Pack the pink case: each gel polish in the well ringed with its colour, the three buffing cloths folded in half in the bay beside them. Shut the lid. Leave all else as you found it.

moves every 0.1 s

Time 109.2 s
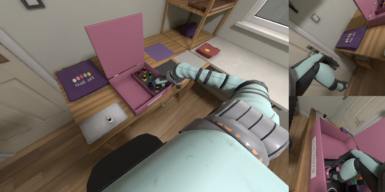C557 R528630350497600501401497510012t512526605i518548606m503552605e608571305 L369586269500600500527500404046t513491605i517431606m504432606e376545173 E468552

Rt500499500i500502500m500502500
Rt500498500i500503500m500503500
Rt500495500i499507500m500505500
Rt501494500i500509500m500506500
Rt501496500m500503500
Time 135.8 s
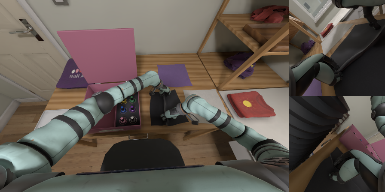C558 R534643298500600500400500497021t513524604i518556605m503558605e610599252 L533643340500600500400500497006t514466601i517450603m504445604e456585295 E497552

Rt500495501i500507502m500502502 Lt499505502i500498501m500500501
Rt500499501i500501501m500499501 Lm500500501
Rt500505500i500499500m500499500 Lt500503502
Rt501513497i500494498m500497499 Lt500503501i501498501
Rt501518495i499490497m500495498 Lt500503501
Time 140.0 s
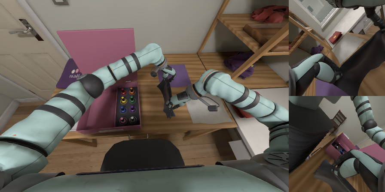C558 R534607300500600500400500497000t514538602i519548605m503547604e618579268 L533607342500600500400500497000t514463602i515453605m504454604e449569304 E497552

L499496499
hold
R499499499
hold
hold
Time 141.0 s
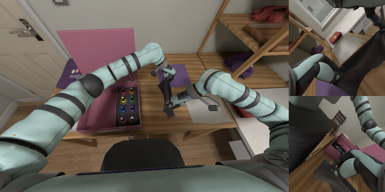C558 R534607300500600500400500497000t514538602i519548605m503547604e618578268 L532606342500600500400500497000t514463602i515453605m504454604e448569304 E497552

hold
hold
hold
hold
hold
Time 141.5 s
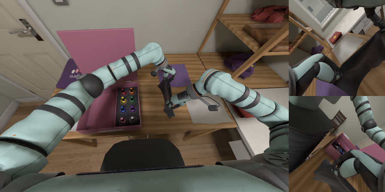C558 R533607300500600500400500497000t514538602i519548605m503547604e618578268 L532606342500600500400500497000t514463602i515453605m504454604e448569304 E497552

hold
hold
hold
hold
hold
hold
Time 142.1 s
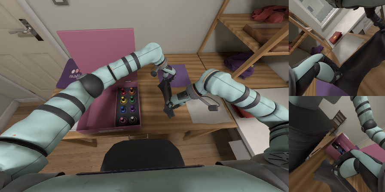C558 R534607300500600500400500497000t514538602i519548605m503547604e618578268 L532606342500600500400500497000t514463602i515453605m504454604e448569304 E497552

R497493499500499500500 L497493499500499500500
R495487499 L494487499
R492481499500499500500e496494512 L489481499500499500500
R488476499500498500500e493492518 L486477499500498500500
R481473498500498500500e488489526 L479473499500498500500
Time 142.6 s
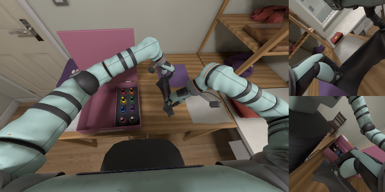C558 R530599300500600500400500495000t514538602i519548605m503547604e616575274 L529600342500600500400500495000t514463602i515453605m504454604e444566305 E497552

R474473498500498500500e483490531 L473472498500498500500
R468478497500498502500 L467477498500498501500
R465486496500498504500 L463484497500499502500
R463493496500499505500 L462491496499499504500
R463497496499500506500 L462496496499499507500
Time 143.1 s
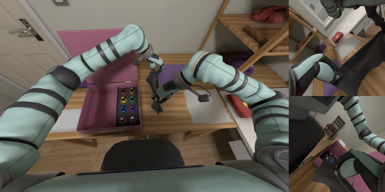C558 R513590299496600500400496492000t514538602i519548605m503547604e604574290 L511590342497600500400497492000t514463602i515453605m504454604e428562306 E497552

R462498495499500507500e469519515 L461498496499500507500
R461499495500500506500e466519514 L460498496499500506500
R460499496500501506500 L459498496499500506500
R459499495500501506500 L459498496499500505500
R460500495500500505500 L459499495499500505500
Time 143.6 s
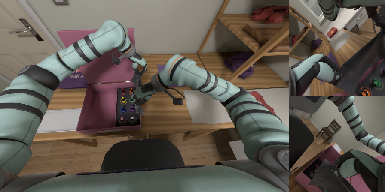C558 R492590298486599499401485492000t514538602i519548605m503547604e586581298 L489590340486599499401486492000t514463602i515453605m504454604e412559303 E497552

R460499495500500505500 L459499495499500506500m500506497
R460499495500500506500e464515503 L460499496499500506500
R461499495500500506500e464516500 L460499496499500505500
R461500496500501506500e465513499 L460499496499500505500
R461499496500501506500e466511498 L460498496499500506500
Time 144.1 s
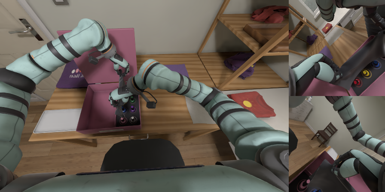C558 R470590296477597498403477492000t514538602i519548605m503547604e566587301 L467590338477597498403477492000t514463602i515453605m503454604e398556296 E497552

R461499495500500506500e466509496 L460498496499500506500
R461499496500500506500 L460498496499500505500
R461499496500501506500e472499500 L460498496499500505500
R462500496500501505500e476489505 L461499495500500505500
R462499496500500506500e477485507 L461499496500501506500
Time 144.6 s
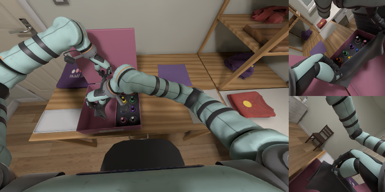C558 R447590294468595497406468492000t514538602i519548605m503547604e550586302 L445590337468595498406468492000t514463602i515453605m503454604e386552287 E497552

R462499496499500506500t501518491e477485505 L461499496499500506500
R462499496499500506500e473492499 L461499496499500506500
R462499496500501506500 L461498496499500505500
R462499496500501506500 L461498495499500505500
R462499496500500506500e471495492 L461498496500500506500
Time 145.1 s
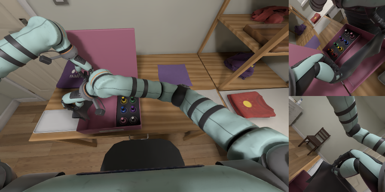C558 R425590293459591496409459493000t514538602i519548605m503547604e534581301 L423590335459591496409459493000t514463602i515453605m503454604e378549278 E497552

R464500496500500507500e475488496 L462498496500500507500
R465501497500501508500e477484498 L464500496499500507500
R467507497500501506500e476482497 L467507497499500505500
R471515497e477483495 L470515497500500503500
R481522498500501502500e483487496 L479521497
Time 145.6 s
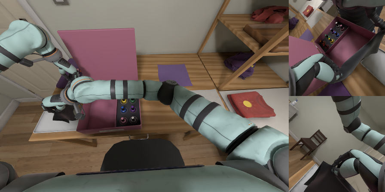C558 R406594291451587496413451493000t514538603i519548605m503547604e520572299 L403594333451587496413451493000t514463602i515453605m503454604e373548271 E497552

R491525499e491491498 L491524498500500501500
R498523500e495494499 L499523499
R502519500e496495499 L501519500
R502514499e497496500 L501514499
R502510498e497497500 L502509499
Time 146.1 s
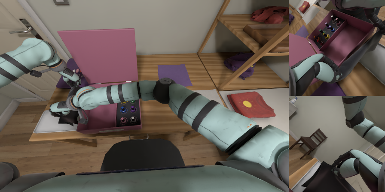C558 R403606291450587496414450493000t514538603i519548605m503547604e517569298 L400606333451587496413450493000t514463602i515453605m503454604e373554270 E497552

Re498498499 L501504499
L501499499
R502499498
hold
hold
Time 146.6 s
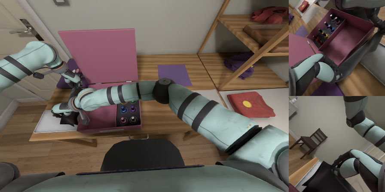C558 R403608291450587496414450493000t514538603i519548605m503547604e517569298 L400608333451587496413450493000t514463602i515453605m503454604e373555270 E497552

hold
R502498498
R504497498 L502498499
hold
hold
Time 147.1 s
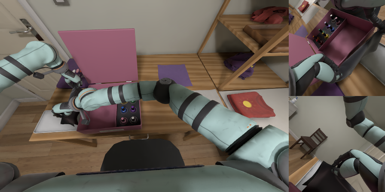C558 R404608291450587496414450493000t514538603i519548605m503547604e518569299 L401608333451587496413450493000t514463602i515453605m503454604e374555270 E497552

hold
hold
hold
hold
hold
